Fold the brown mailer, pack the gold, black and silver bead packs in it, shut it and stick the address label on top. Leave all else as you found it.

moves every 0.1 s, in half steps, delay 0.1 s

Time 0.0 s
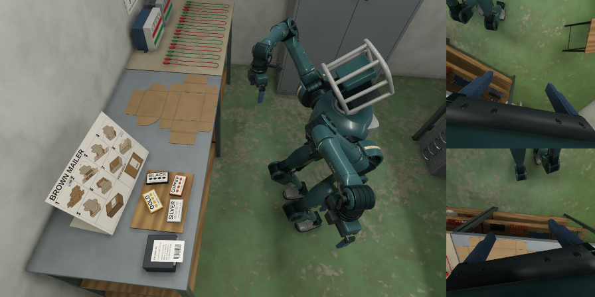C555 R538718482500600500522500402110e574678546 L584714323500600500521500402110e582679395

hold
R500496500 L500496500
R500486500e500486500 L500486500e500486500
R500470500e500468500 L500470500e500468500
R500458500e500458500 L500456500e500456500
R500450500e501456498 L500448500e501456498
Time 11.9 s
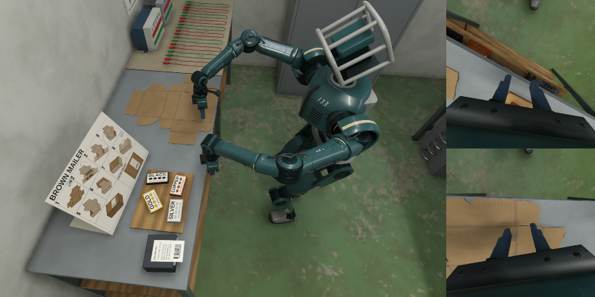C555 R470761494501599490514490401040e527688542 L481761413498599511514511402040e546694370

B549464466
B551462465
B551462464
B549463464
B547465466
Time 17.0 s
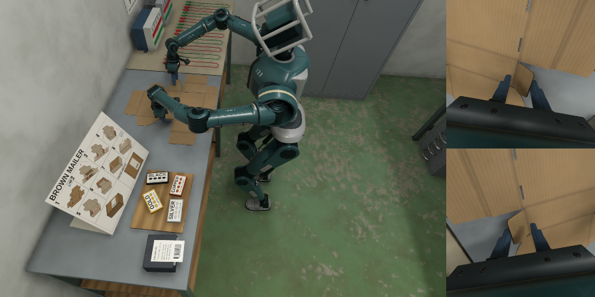C555 R431765553498597476490476403040e498692595 L426766493503597524490524404040e475699426

R497484448497500500500 L501484506
R494492438 L500494487502500501500
R492496431e480494460 L498498476
R494500435e482496461 L497500478
R495502444497500500500e484498465 L499502494503500500500
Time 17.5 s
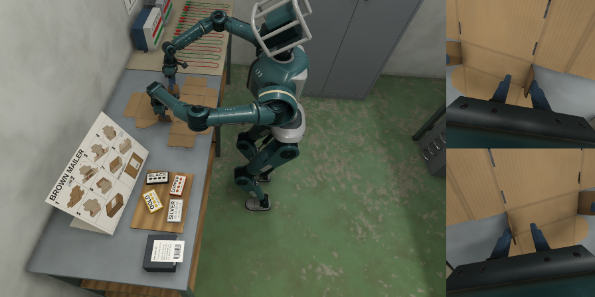C555 R429762537498597474490474404040e494691586 L425763492502597526490526404040e476698424

R495510444486500502500 L503510525511500498500
R493518440476500502500 L504516551522500497500
R496526449470500503500 L506526552530500497500
R495532464469500504500 L502534537532500497500
R497536478478500503500 L501538521524500498500
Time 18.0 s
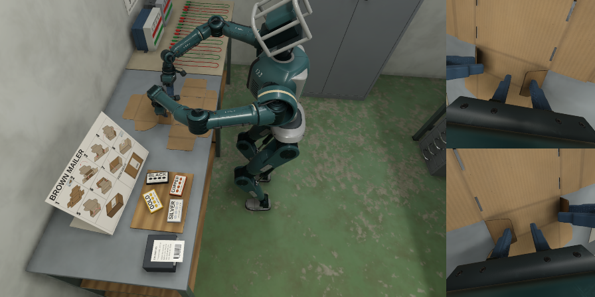C555 R428766523496591458490458410040e492699585 L426767500504591542491542410040e476706423

R500536487486500502500 L500536513513500500500
R500524493 L501522508
R502504501500500500500 L500502500497500500500
R503468520515500496500 L497464480484500501500
R504430541531500496500 L496426459473500502500
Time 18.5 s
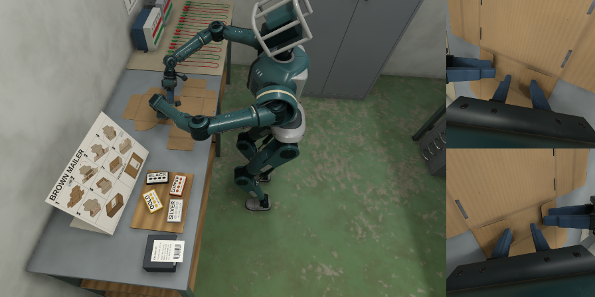C555 R428770521495587452491451413040e492701585 L426772502505588548491548413040e476707423

R502426550534500498500 L496426449469500504500
R506454548530500497500 L496454452469500501500
R502470547528500496500 L494472455472500501500
R505474549527500498500e503460492 L498474453473500502500
R522484564518500499500e517466523 L511484433482500501500e511468468
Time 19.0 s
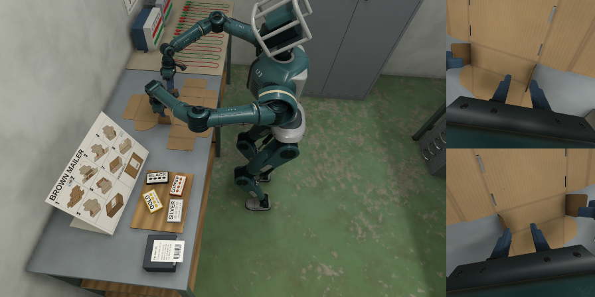C555 R429756534498597478490477403040e493687584 L425757490502597523490523403040e476694423

R537496583508500499500 L522498411490500500500
R546504595504500498500 L528506401496500499500
R549504590506500499500 L532506401497500500500
R556506588 L539506402496500499500
R561506582504500498500e560488566 L547506408496500499500
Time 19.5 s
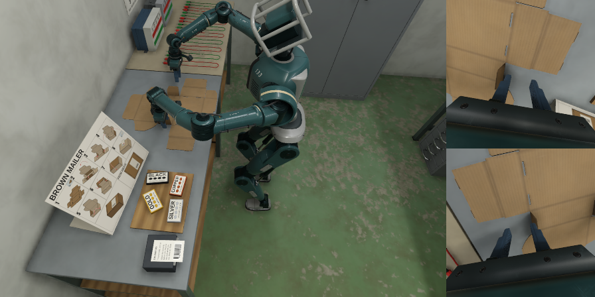C555 R440756556498599486490486402040e506683602 L431757466501599515490515402040e484691402

R573512573504500498500 L557512418496500499500
R577518561504500498500e566508562 L563520427496500499500
R563538543504500498500e548530549 L553538447
R541552526 L534552468497500500500
R519548512503500500500 L516548485
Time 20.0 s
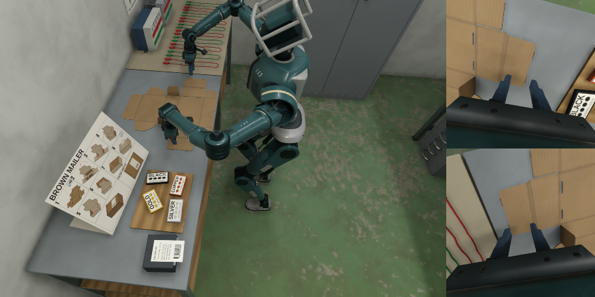C555 R458762572499599488489488401040e519687616 L445763447501599512490512401040e496694386

R505530504 L505530496498500499500
R500514500
L500504500
hold
hold
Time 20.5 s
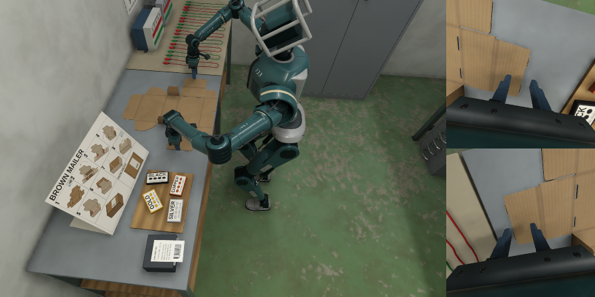C555 R459768573499599489489489401040e519688616 L446769446501599511490511401040e496695386

hold
R502524507 L497524508
R503544512 L495546516500502500500
R503542510 L498542513
R502522501 L498522506
R501512498 L500512503
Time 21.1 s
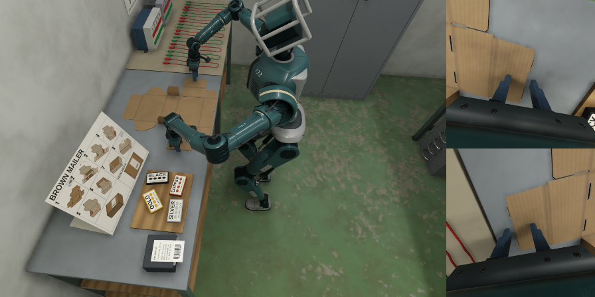C555 R459775574499599489489489401040e519692616 L446776448502599510489511401040e493698389

R501512496 L500512503e496496505
R497510490501500498500 L501508508
R498504483 L501506516497500500500
R497504478501500498500 L502506524
R497502478503500500500 L502506527500500500500
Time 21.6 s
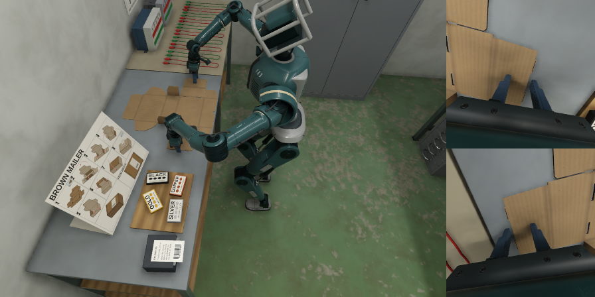C555 R459776572499600491489491401041e516692614 L446777450501600508489508401041e491697391

R498500483504500501500 L501502521497500500500
R498494483506500499500 L503496520494502501500
R498484483510498500500 L503486520490502503500
R497476480518498499500 L503478522483500502500
R498470476524498498500e469484469 L503470525476500502500
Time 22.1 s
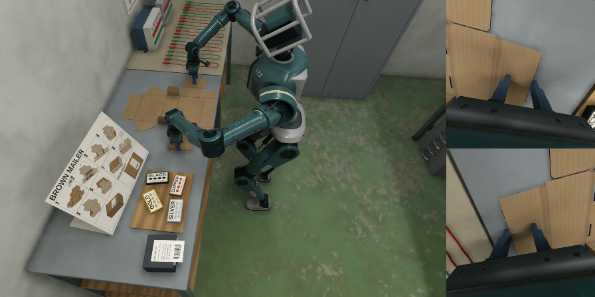C555 R459775572500600503489503401042e512689610 L446776451500600497490497401042e488694396

R496468472527500498500 L502468527473502502500
R497476470524500498500 L503474530478502503500
R497484470518498499500 L501484528483500502500
R498488473514498498500 L501488528486500502500
R496490472514498498500 L503488530486502502500
